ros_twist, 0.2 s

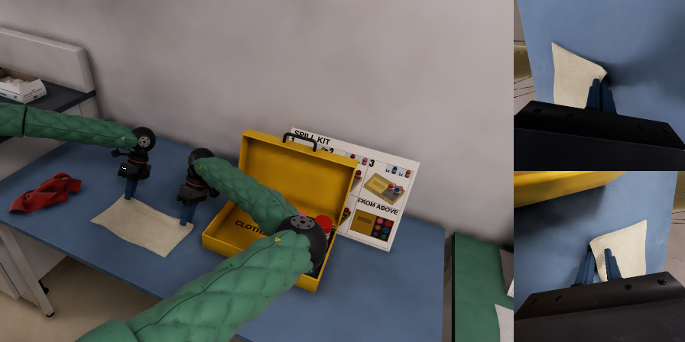R 756 -8 780, -50 3 -87, -87 5 50, 20. L 768 235 780, -50 3 -86, 86 -5 -51, 2. Base. Camera 84 -507 1634, 74 29 -61, 40 -91 6

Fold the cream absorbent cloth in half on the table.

right_twist: {linear: {x: -0.004, y: 0.000, z: 0.004}, angular: {x: 0.00, y: 0.00, z: 0.00}}
right_gripper: {position: 0.020}
left_twist: {linear: {x: -0.004, y: 0.000, z: 0.004}, angular: {x: 0.00, y: 0.00, z: 0.00}}
left_gripper: {position: 0.020}
cmd_vel: {linear: {x: 0.000, y: 0.000}, angular: {z: 0.00}}
